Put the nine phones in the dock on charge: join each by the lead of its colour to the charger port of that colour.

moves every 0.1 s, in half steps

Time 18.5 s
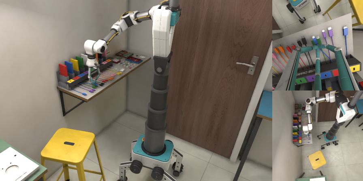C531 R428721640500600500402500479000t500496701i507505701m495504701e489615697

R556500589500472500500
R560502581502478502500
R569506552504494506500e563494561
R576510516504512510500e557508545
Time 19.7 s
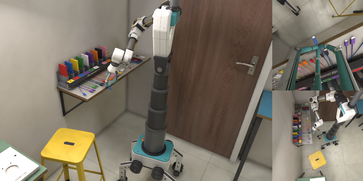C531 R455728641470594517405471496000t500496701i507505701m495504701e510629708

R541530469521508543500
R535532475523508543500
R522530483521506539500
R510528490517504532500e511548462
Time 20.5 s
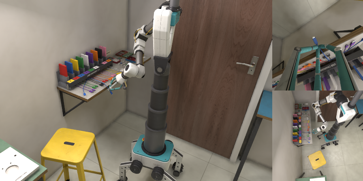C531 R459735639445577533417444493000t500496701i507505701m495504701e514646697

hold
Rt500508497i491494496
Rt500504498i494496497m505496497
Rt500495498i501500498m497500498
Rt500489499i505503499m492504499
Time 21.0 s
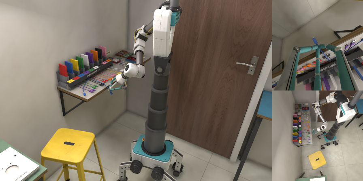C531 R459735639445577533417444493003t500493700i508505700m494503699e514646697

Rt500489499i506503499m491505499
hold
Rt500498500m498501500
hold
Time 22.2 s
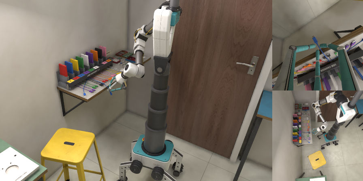C531 R459735639446578533417445494018t500485700i513508700m487508699e514646697

R492504498475518477500t500502500i498499500m501499500
R490506498465526469500e503472530
R488504498459534465500e499470530
R486502500457542463500e499470528
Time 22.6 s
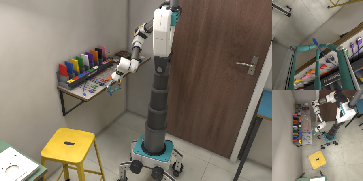C531 R458738638466591522409462518014t500487700i511506699m488506699e515642701

R488500500461544465500e501476524
R490496502465544469500e502480518
R492496502473538475500
R494496502478530479500t500503500i498499500m502499500
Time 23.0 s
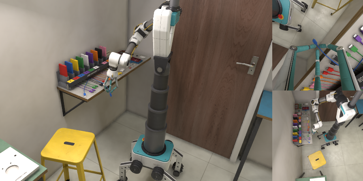C531 R457738638486599509413484546014t500487700i511506700m488506699e515639704

Rt500505500i496497500m504498500
Rt500505500i496497500
Rt500505500i496497500m504498500
Rt500506500i495497500m504498500
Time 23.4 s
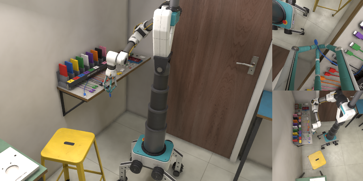C531 R458738638491599505415489551005t500491700i508505700m492504699e515638704

Rt500506499m504498500
Rt500507499i494496499m504498500
Rt500508499i494495499m504497500
Ri498498499m505497500
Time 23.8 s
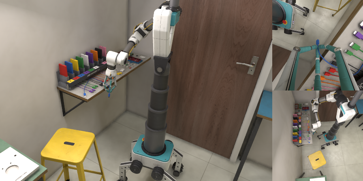C531 R457738638491599505415489551001t500494702i506505701m495503700e515638704

Rt500504498m506497499
Rt500508497i493494497m506497498
Rt500512496i487490495m510493495
R502496496t500515495i485489494m513492494
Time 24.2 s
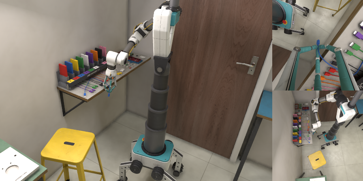C531 R457738638491599506415489551000t500495701i506506701m496503701e515638704

R504486494
R508476492
R510468494
R510468494
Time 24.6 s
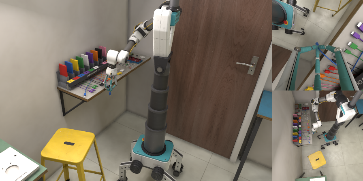C531 R459735637490599505415489551000t500495701i505506701m496502701e515638705

R510478494m513493494
R506488494
hold
hold
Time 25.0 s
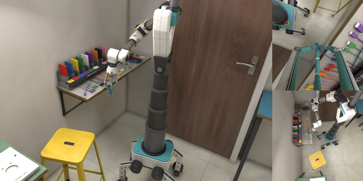C531 R459733637491599505415489551000t500495701i505506701m496502701e515637706

hold
R504478496504496504500t500519492i480486490m519489490
R508458494508488508500t500525489i472481485m527485485
R514428490514478512500t500525488i471481484m528484484e492476514
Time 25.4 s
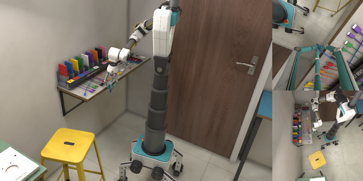C531 R460729636488599508413486547000t500496701i505505701m495501700e515637706

R514408488518470516500e486468516
R500392488520462516500e474456515
R484386492520454512500e464444513
R460386495516450504500e454430513
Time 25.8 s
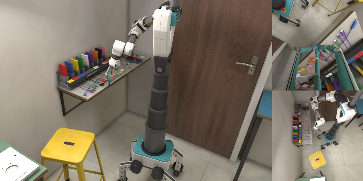C531 R459711635477596514407474524000t500496701i504505700m495501700e511630708

R442390499514446498500e450418511
R426396500512444492500
R418402502510442488500
R414406502510442486500
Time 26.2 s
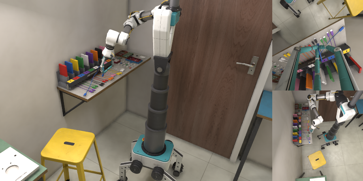C531 R446694636476596512403477491000t500496701i504505700m495501700e502616709

R412406504508444486500
R410406504508444486500
R410406502508442486500
R410408504508442488500e460414483
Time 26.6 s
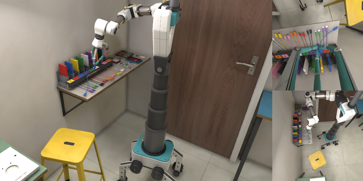C531 R431679637481598510410486458000t500496701i504505700m495501700e494602707

R408410506508444488500e463424477
R402418510504446490500e469434477
R396428516502446492500
R389446523498450496500
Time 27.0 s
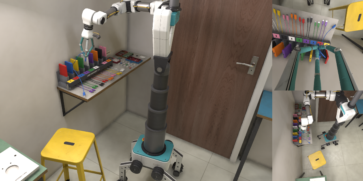C531 R414666639484599506427493432000t500496701i504505700m495501700e488590703

R385460529494452498500
R383476535490458500500
R383488539488460500500
R389498539488464500500
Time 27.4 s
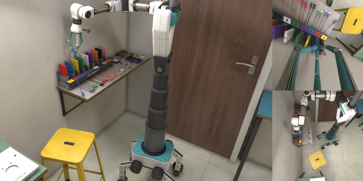C531 R397662644485599498443490418000t500496701i504505700m495501700e483588698

R399506536488468502500e467508453
R425518526492478502500
R452524517496486502500
R478520507
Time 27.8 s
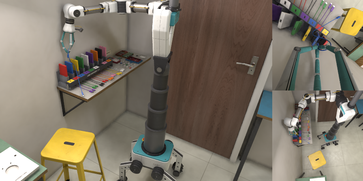C531 R382666650486599490457485411000t500496701i504505700m495501700e478590691

hold
R500502500
hold
hold
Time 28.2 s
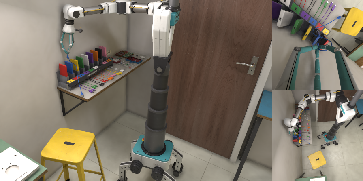C531 R381667650486598490457485411000t500496701i504505700m495501700e478591690

hold
hold
hold
hold
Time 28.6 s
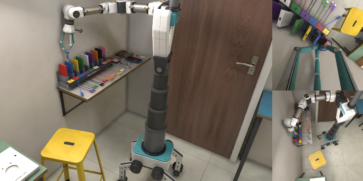C531 R381667650486598490457485411000t500496701i504505700m495501700e478591690

hold
hold
hold
hold
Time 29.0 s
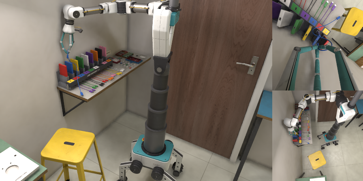C531 R381667650486598490457485411000t500496701i504505700m495501700e478591690

hold
hold
hold
hold
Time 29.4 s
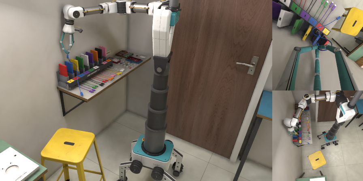C531 R381667650486598490457485411000t500496701i504505700m495501700e478591690

hold
hold
hold
R504498492504512504500
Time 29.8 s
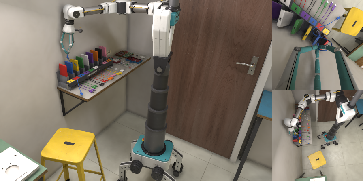C531 R381667650486598490457485411000t500496701i504505700m495501700e478591690

R508498488510528506500
R512498484518546510500
R512498482522562511500
R506502484518574504500e483494468
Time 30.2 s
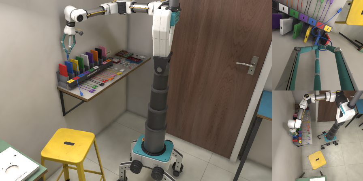C531 R382667649480598502439489421000t500496701i504505700m495501700e478590690

R500506488510580498500e471500449
R492510494500576492500e473500445
R492514500494564490500e475510449
R494518502494546492500
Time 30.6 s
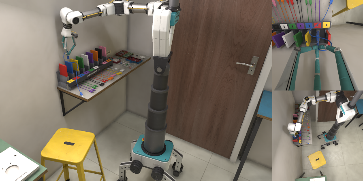C531 R381669649488599512410494458000t500496701i504505700m495501700e474590682

R498522500496528496500
R500518498
R502510498
hold
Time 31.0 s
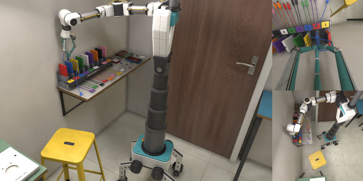C531 R381672649490599511406495466000t500496701i504505700m495501700e472592679

R502500498500500500500
hold
hold
hold
R502500498498500498500t500523490i475483487m526487487
